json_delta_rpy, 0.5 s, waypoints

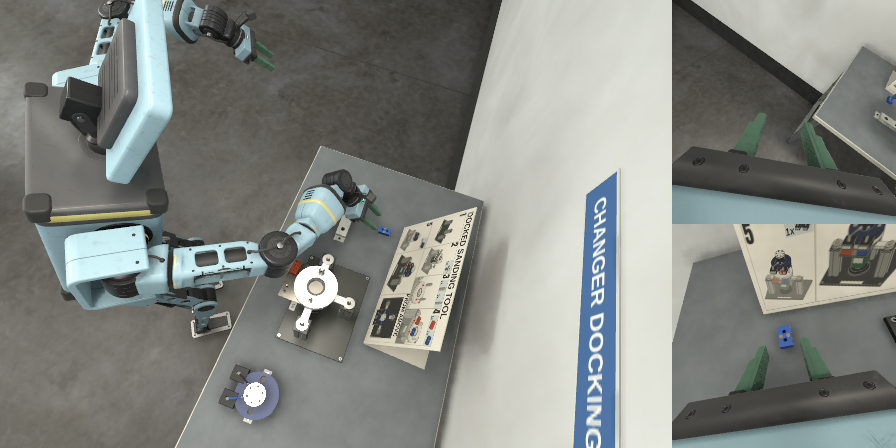R 721 -180 64, 56 -42 -71, -60 -80 0, 44. L 532 392 268, 72 -14 -68, -19 -98 0, 50. Base. Camera 330 -643 1154, 21 40 -89, 94 -33 8

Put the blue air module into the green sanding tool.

{"right": {"position": {"x": 17.6, "y": -15.7, "z": -43.9}, "rotation": {"roll": 0.0, "pitch": 0.0, "yaw": -0.5}}, "left": {"position": {"x": -0.2, "y": -0.5, "z": 0.0}, "rotation": {"roll": 0.0, "pitch": 0.0, "yaw": 0.1}}, "base": {"forward": 0.2, "left": -0.1, "turn_left": 0.0}}
